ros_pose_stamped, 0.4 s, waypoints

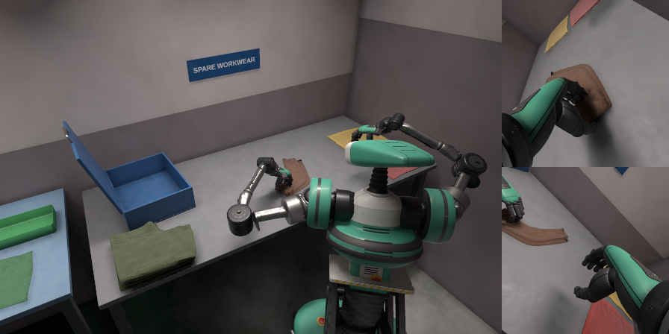R 553 37 203, 12 17 -98, 57 79 21, 48, tips 15 15 125, 21 79 126, 4 78 126, -13 79 121, -27 81 109. L 393 381 24, 4 3 -100, -80 60 -2, 56, tips 15 -11 124, 21 -82 126, 4 -82 125, -12 -82 122, -28 -85 109. Base. Camera -898 207 1003, 81 21 -55, 22 -97 -4
right_pose: {position: {x: 0.5527, y: 0.0368, z: 0.2029}, orientation: {x: 0.304, y: 0.947, z: 0.101, w: 0.032}}
right_gripper: {position: 0.0481}
right_thumb: {thumb_x: 0.0149, thumb_y: 0.0155, thumb_z: 0.1246}
right_index: {index_x: 0.0212, index_y: 0.0788, index_z: 0.1256}
right_middle: {middle_x: 0.0042, middle_y: 0.0784, middle_z: 0.1257}
right_ring: {ring_x: -0.0128, ring_y: 0.0790, ring_z: 0.1214}
right_little: {little_x: -0.0274, little_y: 0.0812, little_z: 0.1095}
left_pose: {position: {x: 0.3927, y: 0.3809, z: 0.0238}, orientation: {x: -0.448, y: 0.894, z: 0.002, w: 0.024}}
left_gripper: {position: 0.0559}
left_thumb: {thumb_x: 0.0150, thumb_y: -0.0113, thumb_z: 0.1242}
left_index: {index_x: 0.0207, index_y: -0.0822, index_z: 0.1256}
left_middle: {middle_x: 0.0038, middle_y: -0.0823, middle_z: 0.1252}
left_ring: {ring_x: -0.0125, ring_y: -0.0824, ring_z: 0.1216}
left_little: {little_x: -0.0277, little_y: -0.0846, little_z: 0.1091}
base: {forward: 0.0000, left: 0.0000, turn_left: 0.000}

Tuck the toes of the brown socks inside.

right_pose: {position: {x: 0.5528, y: 0.0368, z: 0.2029}, orientation: {x: 0.304, y: 0.947, z: 0.101, w: 0.032}}
right_gripper: {position: 0.0479}
right_thumb: {thumb_x: 0.0149, thumb_y: 0.0142, thumb_z: 0.1247}
right_middle: {middle_x: 0.0043, middle_y: 0.0783, middle_z: 0.1257}
right_ring: {ring_x: -0.0130, ring_y: 0.0793, ring_z: 0.1212}
right_little: {little_x: -0.0274, little_y: 0.0814, little_z: 0.1095}
left_pose: {position: {x: 0.3913, y: 0.3812, z: 0.0232}, orientation: {x: -0.451, y: 0.892, z: -0.023, w: 0.035}}
left_gripper: {position: 0.0558}
left_thumb: {thumb_x: 0.0151, thumb_y: -0.0111, thumb_z: 0.1243}
left_middle: {middle_x: 0.0038, middle_y: -0.0823, middle_z: 0.1253}
left_ring: {ring_x: -0.0124, ring_y: -0.0826, ring_z: 0.1216}
left_little: {little_x: -0.0277, little_y: -0.0848, little_z: 0.1090}
base: {forward: -0.0002, left: -0.0008, turn_left: -0.001}
